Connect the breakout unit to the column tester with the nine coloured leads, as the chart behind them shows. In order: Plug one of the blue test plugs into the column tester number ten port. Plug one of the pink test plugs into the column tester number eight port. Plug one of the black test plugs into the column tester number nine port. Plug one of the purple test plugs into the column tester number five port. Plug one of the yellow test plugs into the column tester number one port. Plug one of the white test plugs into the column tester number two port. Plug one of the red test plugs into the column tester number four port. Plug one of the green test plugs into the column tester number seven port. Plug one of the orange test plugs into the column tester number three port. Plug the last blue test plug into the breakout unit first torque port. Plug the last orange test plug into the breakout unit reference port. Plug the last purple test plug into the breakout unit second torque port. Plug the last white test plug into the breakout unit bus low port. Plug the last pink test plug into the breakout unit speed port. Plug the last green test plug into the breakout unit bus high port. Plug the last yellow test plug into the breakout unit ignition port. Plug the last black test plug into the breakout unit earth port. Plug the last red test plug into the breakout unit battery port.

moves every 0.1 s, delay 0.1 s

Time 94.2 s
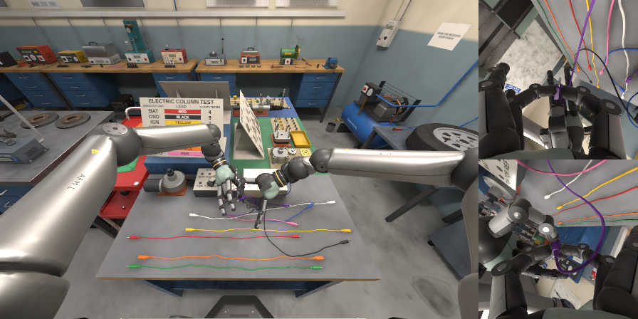C544 R502630332418555483549551429013t500481629i523603629m500512630r477603629e617555300 L500632332550550429550550571004t500512628i523421644m500490630r477421644e429556321 E500544

Rm500495500
Rt500504499m500496498r500499501
Rt500511494i500497503m500486490r500495504
Rt500517490i500494505m500478482r500494505
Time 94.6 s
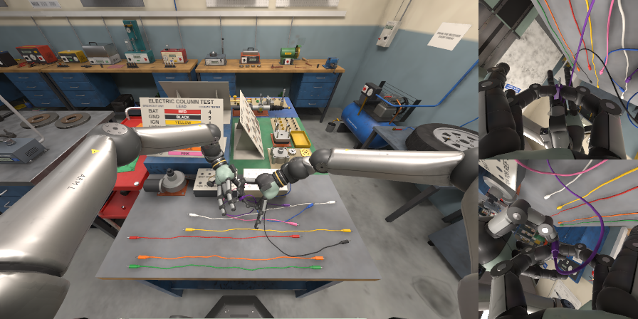C544 R502630332418555483549551429009t500481629i523603629m500508631r477603629e617555300 L500632332550550429550550571004t500512628i523421644m500490630r477421644e429556321 E500544

Rt500518489i500492506m500476480r500494505
Rt500518490i500494505m500474480r500494505
Ri500494505r500494505
Rt500517489i500493505r500493505
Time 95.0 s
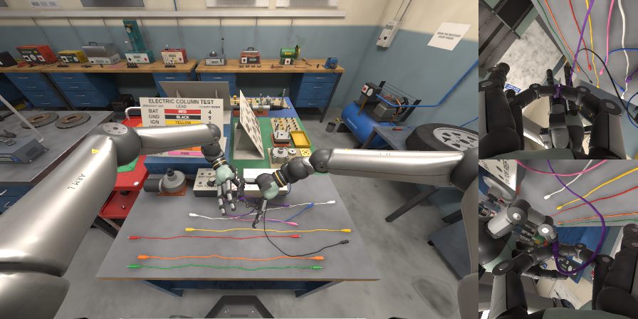C544 R502630332418555483549551429006t500485628i523596635m500508630r477596635e617555300 L500632332550550429550550571004t500512628i523421644m500490630r477421644e429556321 E500544

Ri500494504m500473478r500493504
Ri500507494r500507494
Ri500511491r500512490
Ri500512490r500514489
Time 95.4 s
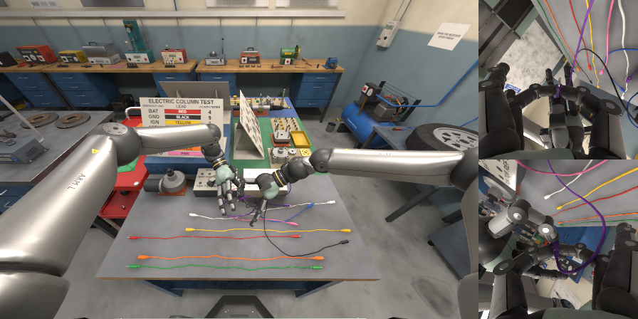C544 R502630332418555483549551429006t500485628i523591638m500509630r477590639e617555300 L500632332549550429550550571004t500512628i523421644m500490630r477421644e429556321 E500544

Ri500508493
Rr500504497
hold
hold
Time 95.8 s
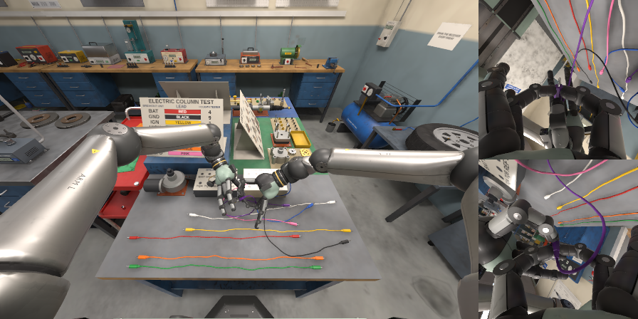C544 R502630332418555483549551429006t500485628i523603628m500509630r477604628e617555300 L500632332549550429550550571004t500512628i523421644m500490630r477421644e430556321 E500544

hold
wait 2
L499500498500500499500t500492495m500514492
Lt500499500m500501500
Lt500501500m500500501
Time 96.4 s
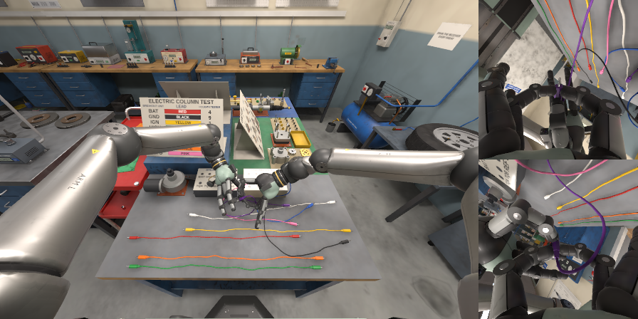C544 R502630332418555483549551429006t500485628i523604628m500509630r477604628e617555300 L500632332550550429550550570004t500512628i523421644m500490630r477421644e430556321 E500544

Lm500500499
L500499497t500501499m500500499
L499500498t500501499m500500499
L493501501t500505500i500498499m500495500r500498499
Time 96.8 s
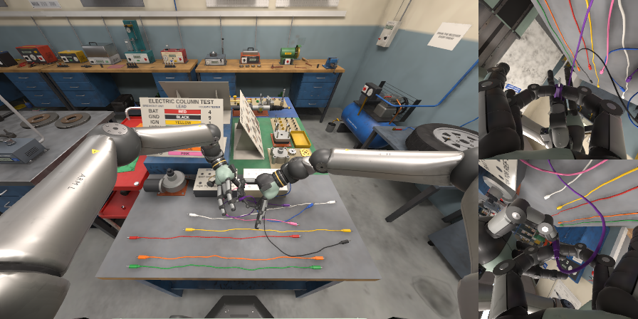C544 R502630332418555483549551429006t500485628i523604628m500509630r477604628e617555300 L500632332550550429550550570008t500514628i523421644m500488630r477421644e429556321 E500544

R500499499 L486503504501500500500t500506500i500488494m500494500r500488494
R503499502500502499500 L475506505502499502500t500505501i500486492m500494500r500486492
R507499506498505497500 L466509504504498505500t500502501i500487492m500498501r500487492
R512499513496508494500 L465508496508497508500t500500501i500487491r500487491
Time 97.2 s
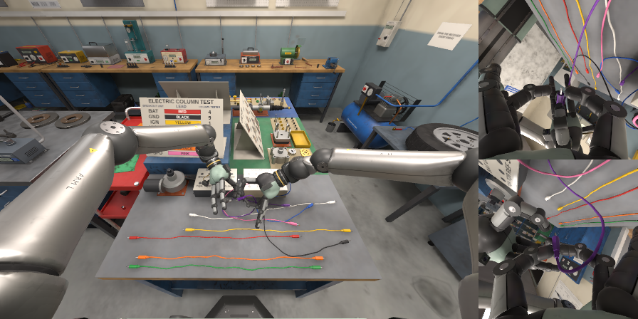C544 R503630333418555484548550428006t500485628i523604628m500509630r477604628e617555299 L492634334549552431548550572019t500519628i523410639m500483630r477410639e428555321 E500544

R518500520495511491500 L468506488511496512500
R522499524494514489500e501487500 L468505484512495514500i500493495r500493495
R523499524493514489500e499485502 L469505484512495514500
R523499525493514489500e497489503 L471505485512495514500
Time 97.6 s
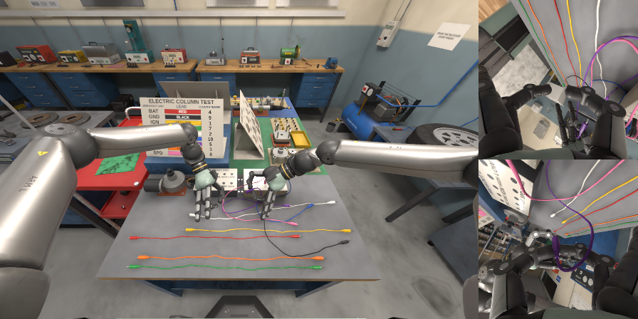C544 R512630342424565493540537416006t500485628i523604628m500509630r477604628e619552298 L478638330542570443535545582019t500519629i523398630m500483631r477398630e408554315 E500544

R523500526493514489500e494490505 L471506485512495514500i500498498r500498498
R523499526493514489500 L471506484512495514500
R523499525493514489500 L471506484512495514500
R524499525493515488500 L470507483512495514500
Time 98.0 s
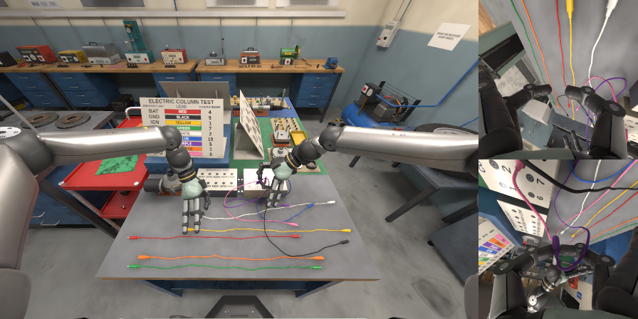C544 R522631354435576500526522406006t500485628i523604628m500509630r477604628e617546299 L465641324530587460520535591018t500519629i523399631m500483631r477399631e393550307 E500544

R523499526494515488500 L470507484512495514500
R523499526494515488500 L470509484512495514500
R523500525493514489500 L471512485511495514500
R524499527493514489500 L474518489510496513500e494501496
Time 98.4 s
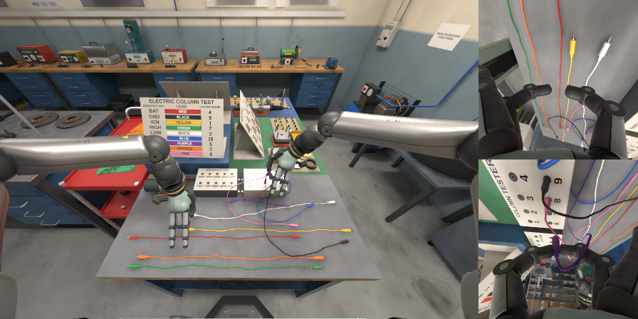C544 R533631366449586504508509401006t500485628i523604628m500509630r477604628e613542303 L452645318513597478507521598018t500519629i523399631m500483631r477399631e384548300 E500544

R524500527493515488500 L479526494509496511500e500507501
R523500526493515488500 L488534501505498506500e505513506
R522501526494514489500 L495537506502499502500
R520508523494512490500 L499531507501500501500
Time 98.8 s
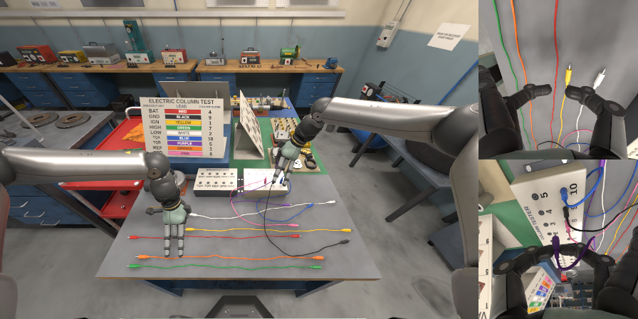C544 R544631378465594504487499401006t500485628i523604628m500509630r477604628e603539309 L444657318501599489501511599018t500519629i523399631m500483631r477399631e383551300 E500544

R516516518495510492500 L500520505
R511524510497507495500 L501509501
R505528503499503497500 L501502499
R502526499 L501499498
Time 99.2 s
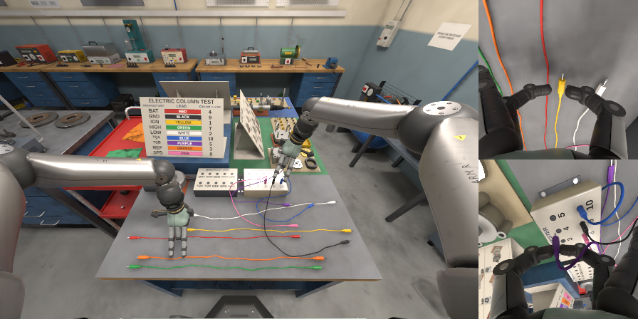C544 R550640384474597501474494404006t500485628i523604628m500509630r477604628e593541314 L444665319501599489501511599018t500519629i523399631m500483631r477399631e386556301 E500544

R500519499
R500510499
R500502499
hold
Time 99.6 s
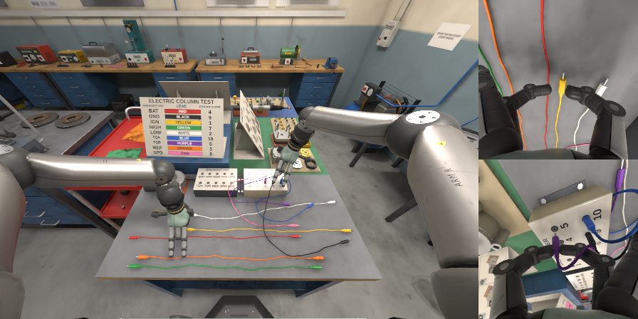C544 R550647384475597501474494404006t500485628i523604628m500509630r477604628e590546316 L444665319501599489501511599018t500519629i523399631m500483631r477399631e385556302 E500544

hold
hold
hold
R501499498 L501499500
hold
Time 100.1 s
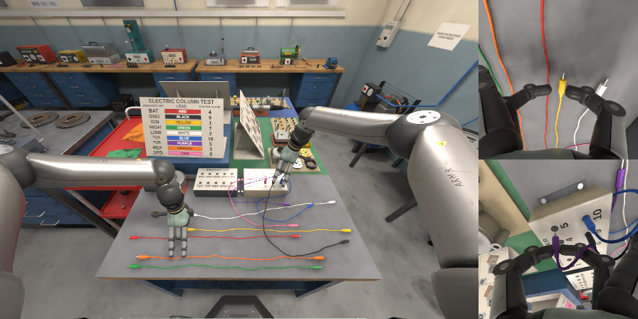C544 R550647384475597501474494404006t500485628i523604628m500509630r477604628e590546316 L444665320501599489501511599018t500519629i523399631m500483631r477399631e385556302 E500544

hold
hold
L500500499
R500501499 L501503499
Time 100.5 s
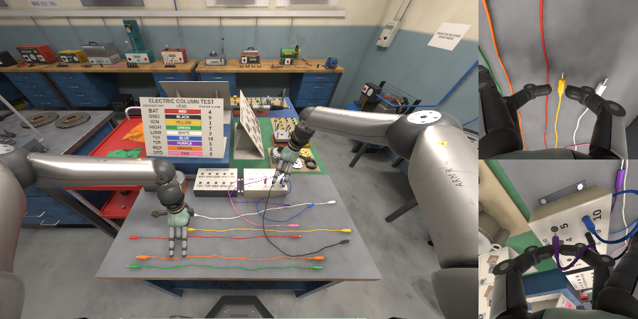C544 R550647384475597501474494404006t500485628i523604628m500509630r477604628e591546316 L444665320501599489501511599018t500519629i523399631m500483631r477399631e386556302 E500544

R501502499501500500500 L501505500
R501502498 L500505501
R501502498 L500504501500500501500
R500502499500500499500 L501504500
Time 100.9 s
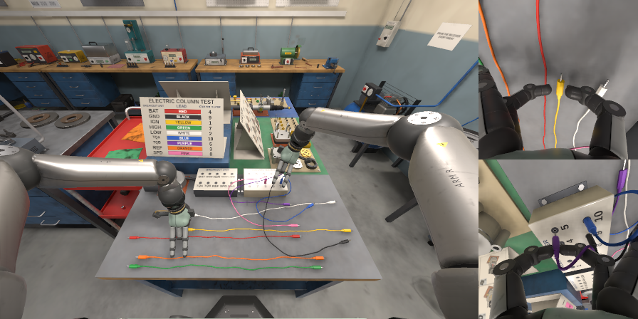C544 R550647384475597502474495404006t500485628i523604628m500509630r477604628e591547316 L444667320501599489501511599018t500519629i523399631m500483631r477399631e386557302 E500544

R500502499 L501505500
R500502499 L500505499
R500502498 L500505499
R500502498 L500505499
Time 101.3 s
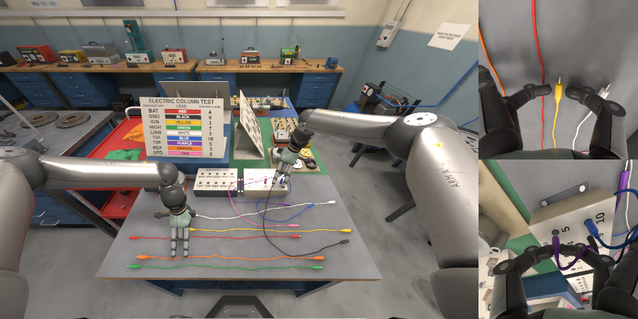C544 R550649384476597502474495404006t500485628i523604628m500509630r477604628e590547316 L444670320500599489501511599018t500519629i523399631m500483631r477399631e387559303 E500544

R500502499 L500504499
R500504499
R500505498
R501506498
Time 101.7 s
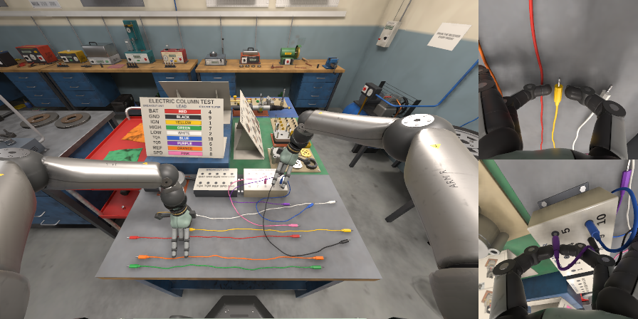C544 R550650385476597502474495404006t500485628i523604628m500509630r477604628e590548317 L444671321500599489501511599018t500519628i523399631m500483631r477399631e388560303 E500544

R501508499
R500509499 Lt500500501
R500509498 L500500499
R501510498
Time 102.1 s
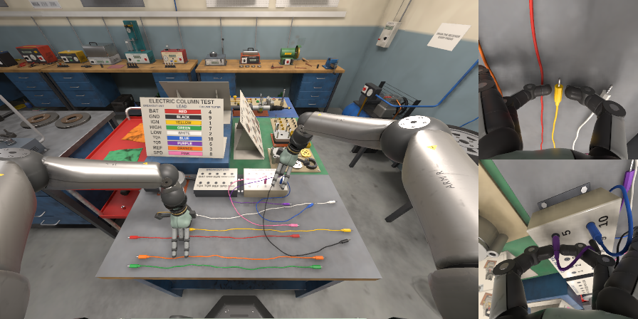C544 R550652385476597502474495404006t500485628i523604627m500509630r477604628e590549317 L444671321500599490501510599018t500518628i523399631m500483631r477399631e388560304 E500544

R501512498
R501499499500500500500 L501500500
hold
hold
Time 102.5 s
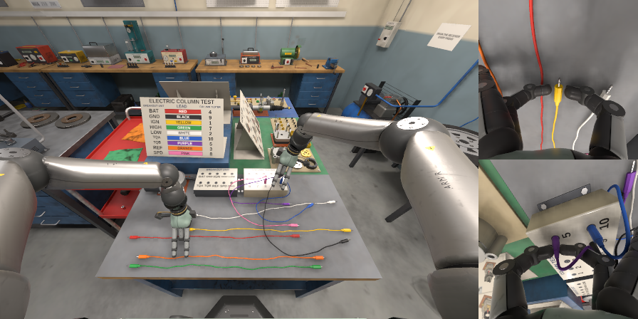C544 R550653385476597502474495404006t500485628i523604627m500508631r477604627e589550317 L444671321500599489501511599017t500517628i523399631m500483631r477399631e388560304 E500544

Lt500502502
hold
Lt500502502
R500500499 Lt500502502
R500504499 L500500499t500503502
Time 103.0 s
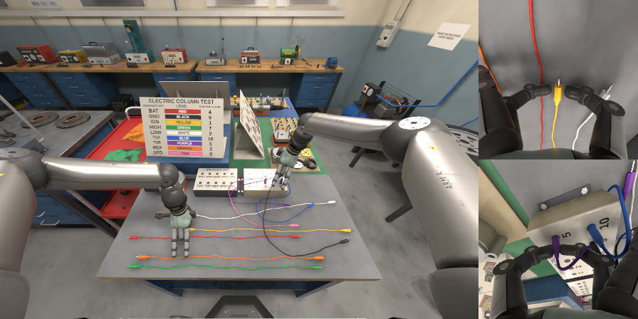C544 R550653384476597502474495404006t500485628i523604627m500508631r477604627e590550316 L444671321500599489501511599017t500518629i523399631m500483631r477399631e388559303 E500544

R500508499
R500511499
R500509498
R500502498
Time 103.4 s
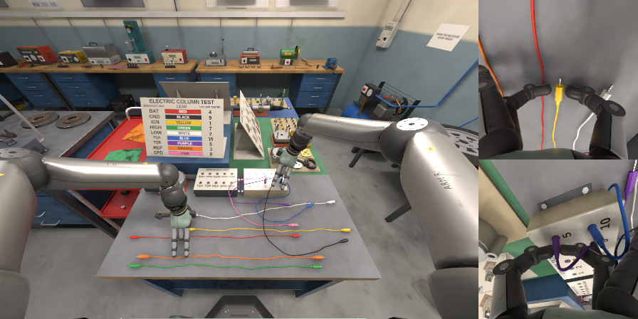C544 R550653385476597502474496404006t500485628i523604627m500509630r477604627e589551318 L444671321500599490501510599018t500519629i523399631m500483631r477399631e388560304 E500544

R501499498
Lt500502501
hold
hold
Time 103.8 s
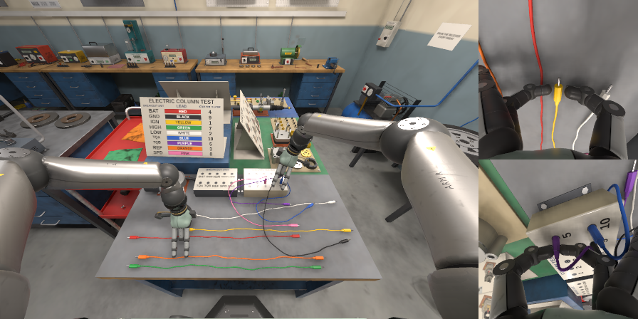C544 R550653385476597502474495404006t500485628i523604627m500509630r477604627e590550317 L444671321500599489501511599017t500518629i523399631m500483631r477399631e388560303 E500544

Rt500500501i500498502m500505500r500498502 Lt500498501i500498498m500504500r500498498
R500499499500501500500t500496501m500511500 Lt500496501m500505500
Rt500493501i500498502m500515499r500497502 L500500499500501500500t500496500m500506499
Rt500493501i500498502m500513500 Lt500496500m500506499
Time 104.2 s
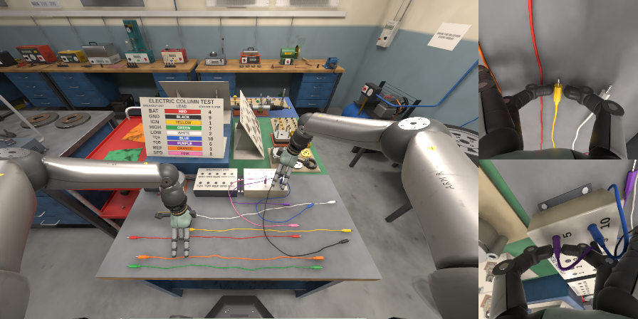C544 R550653385476597502473495404013t500483629i523603628m500514630r477604628e590550316 L444671321500599489501511599012t500516629i523399631m500487631r477399631e388560303 E500544

R500498497t500496501m500509500 Lt500497500m500505500
R499497497t500499500m500506500 Lt500499499i500498498m500505498r500498498
R494496500m500503500 Lt500492495i500501500m500515490r500501500
R488495501r500501500 L500499499t500486490i500504503m500523481r500504503
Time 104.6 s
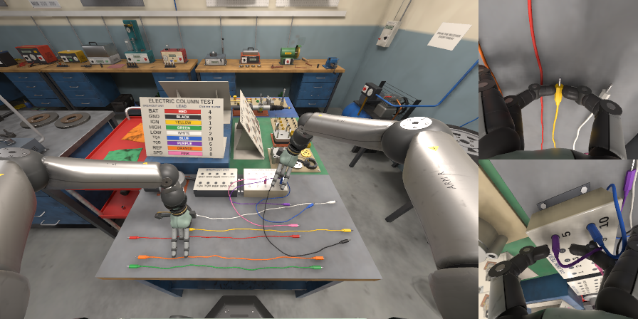C544 R550652384476597502473495404028t500479629i523602629m500524630r477601630e590550316 L444671321500599489502511599007t500514629i523400632m500490631r477400632e388559303 E500544

R487487499501498501500m500500501 L500495500500500499500t500484488i500506504m500524480r500506504
R489477494502496502500m500498501 L500489500t500483489i500505504m500525481r500505504
R493464487503494504500i500501500m500497501 L500479499498500498500i500503502r500503502
R494457481504492506500m500495500 L501470498497501497500t500484490
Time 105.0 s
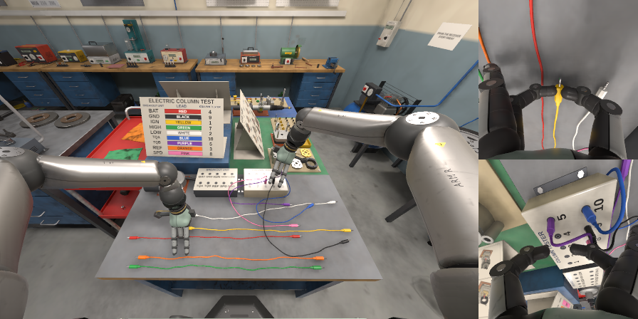C544 R545647384474597502476496403028t500479629i523601630m500524630r477603629e590547316 L444669321500599489502511599004t500513627i523409639m500491629r477409639e387558302 E500544

R492462474505490508500 L504463499496502495500i500501500m500526480r500501500
R487471470506487510500 L508460501494503494500i500503502r500503502
R484481469506486511500i500501499 L515466503492503492500i500505503r500505503
R484486469506486511500e526499482 L523472505491504490500
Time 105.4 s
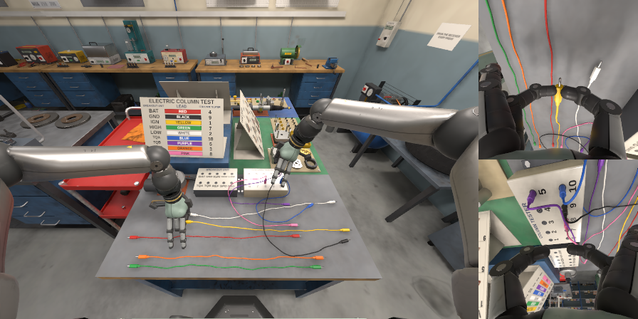C544 R540630373461592506493503400023t500479629i523601631m500520630r477602629e604540309 L447652322508598482506518598004t500513628i523412640m500491630r477412640e383552300 E500544

R484488468506486511500i500502498 L528481506490504489500
R484487468506486511500 L530487506490504489500e518498515
R483487467506486511500 L531489506491504489500i500502501r500502501
R483488467506486511500 L531488506491504489500
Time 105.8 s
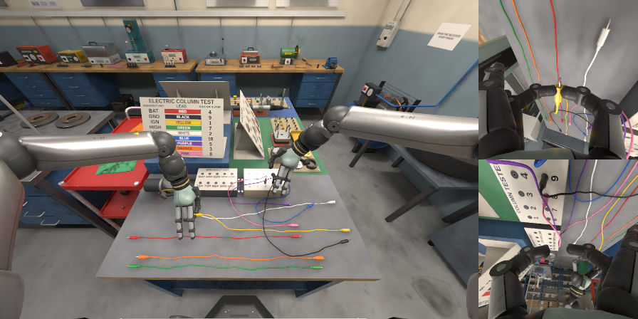C544 R533625362448585505510512401023t500479629i523601631m500519630r477602629e616540300 L457645323521593469514529595004t500513628i523415642m500491630r477415642e388550304 E500544

R483488468506486511500 L531489505490504489500
R482487468506485511500 L531490506490504488500i500502501r500502501
R483488468506486510500 L531490506491503488500
R482488468506486511500 L530489506491503489500
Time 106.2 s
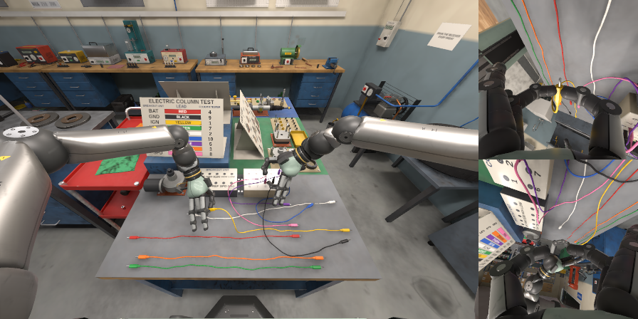C544 R524619346433574499530526408023t500479629i523601631m500519630r477602629e623543293 L473640327535581453527540588004t500513628i523417643m500491630r477417643e397552310 E500544

R482487468506486511500 L530490505491504489500
R483487468507486511500 L531490505490504489500
R483489470507486510500e504504496 L530490505491504489500
R482490470506486510500e501503499 L531490505491504489500
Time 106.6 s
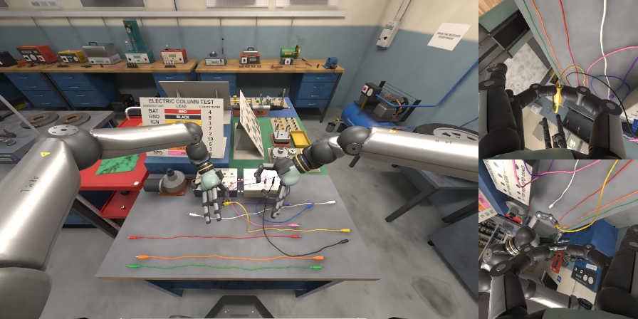C544 R516614333423563492542540419023t500479629i523601631m500519630r477602629e627546289 L487635329544567440538547580004t500513628i523418644m500491630r477418644e409555316 E500544

R483498479505489509500e496504504 L527491505491503490500
R484508488503492506500e493509510 L522492504493502491500
R484519500502495504500e488511517 L516494502495502494500
R484528509e484513521 L509497500497501496500
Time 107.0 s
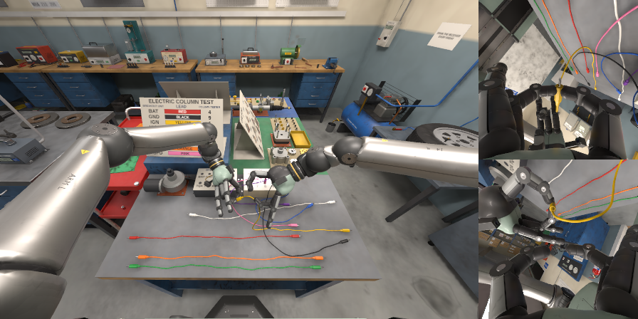C544 R509614326418555484549551429023t500479629i523601631m500519630r477602629e626548290 L498632332549553431548549572004t500513628i523418644m500491630r477418644e425556321 E500544

R486529512e483514520 L503498500
R488526511
R490520508 L499498498
R494514505
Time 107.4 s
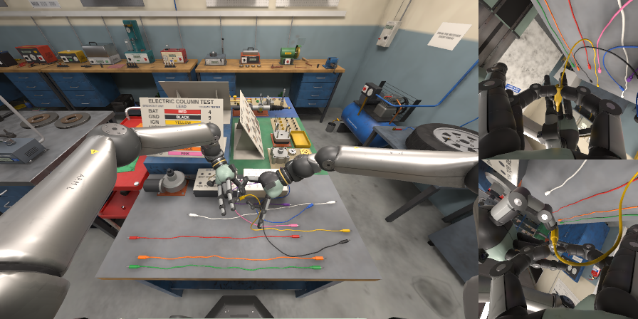C544 R504626330418555483549551430023t500479629i523601631m500519630r477602629e620554297 L500631332550550430550550571004t500513628i523418644m500491630r477418644e429556321 E500544

R497506502
hold
R499499499
hold
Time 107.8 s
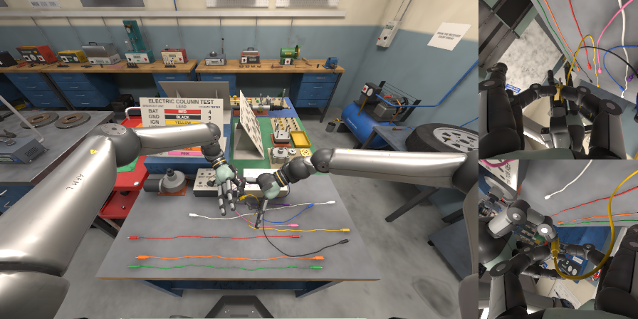C544 R503629332418555483549551429023t500479629i523601631m500519630r477602629e618556299 L500631332550550430550550571004t500513628i523418644m500491630r477418644e429556321 E500544

hold
hold
R499500499 L499500497
hold
